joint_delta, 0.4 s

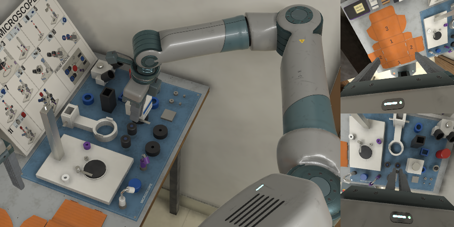R joints 95 68 -103 107 84 -73 30, 591 -433 909, 17 3 -98, 18 -98 0, 10. L joints 98 18 -78 94 -81 104 -103, 589 32 1092, 0 0 -100, 0 -100 0, 128. Torso joints 690. Base. Camera 31 258 1969, 35 -54 -77, -84 -55 0

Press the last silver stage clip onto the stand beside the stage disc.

R480365498470483515611490 L500500500501500500501500 B500500500
